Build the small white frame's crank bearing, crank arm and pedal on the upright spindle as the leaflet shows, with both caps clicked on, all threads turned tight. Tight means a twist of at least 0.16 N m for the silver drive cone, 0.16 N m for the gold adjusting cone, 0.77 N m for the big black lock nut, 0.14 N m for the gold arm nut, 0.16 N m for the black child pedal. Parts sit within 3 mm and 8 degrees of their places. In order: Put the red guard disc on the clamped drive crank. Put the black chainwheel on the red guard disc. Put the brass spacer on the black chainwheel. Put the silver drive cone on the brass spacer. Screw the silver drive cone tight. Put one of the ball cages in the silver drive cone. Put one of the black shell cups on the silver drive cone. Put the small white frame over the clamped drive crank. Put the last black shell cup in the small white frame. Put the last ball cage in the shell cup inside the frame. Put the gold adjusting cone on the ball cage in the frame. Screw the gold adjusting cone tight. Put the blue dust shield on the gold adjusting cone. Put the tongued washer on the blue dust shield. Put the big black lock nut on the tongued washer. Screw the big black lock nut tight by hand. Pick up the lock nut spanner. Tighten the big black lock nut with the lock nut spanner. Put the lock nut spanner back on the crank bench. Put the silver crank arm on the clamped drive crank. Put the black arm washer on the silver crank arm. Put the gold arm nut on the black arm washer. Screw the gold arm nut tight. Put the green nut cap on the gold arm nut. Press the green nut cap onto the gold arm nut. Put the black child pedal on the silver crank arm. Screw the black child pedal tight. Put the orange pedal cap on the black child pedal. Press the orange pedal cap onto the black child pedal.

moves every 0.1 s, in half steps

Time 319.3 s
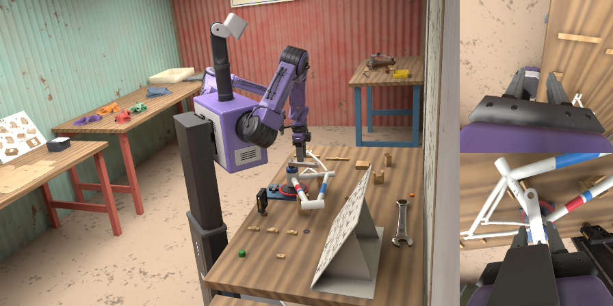C520 R554685700500600501464501407041e546567647 L538691807500600500589500454044e462602799

R503462480500448500500e524490448
R504492468497424500500e536506452
R505510464497410500500e547518455
R505516461500404500500e548522454
R505516461500402500500e549524452
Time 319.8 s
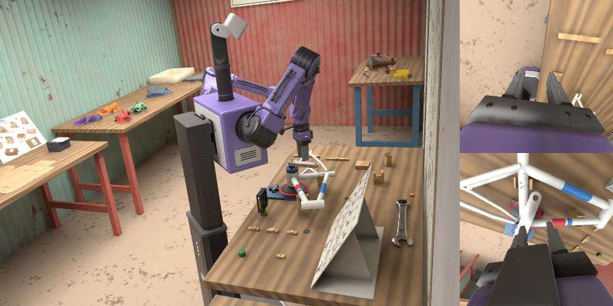C520 R554684693499600500528500404041e554568635 L538691807500600500589500454044e461602799

R504518458500400500500e546528452
R505518461498400499500e545532451
R505518461498400499500e542534452
R505518461500402500500e539536449
R505518461500402500500e534536448
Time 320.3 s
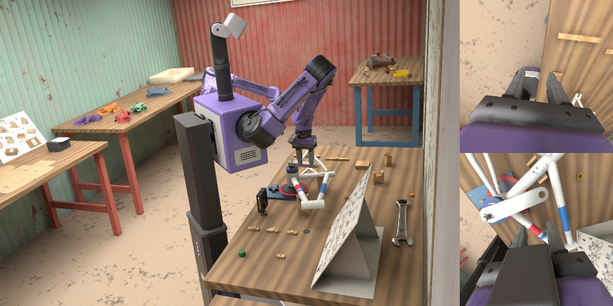C520 R556689683500600500589500454041e565576624 L538691807500600500589500454044e461602799

R505518461500402500500e532538449
R503518460498400499500e529538449
R505518461498402499500e526538449
R503518460498402499500e520538450
R505518461500402500500e517536448
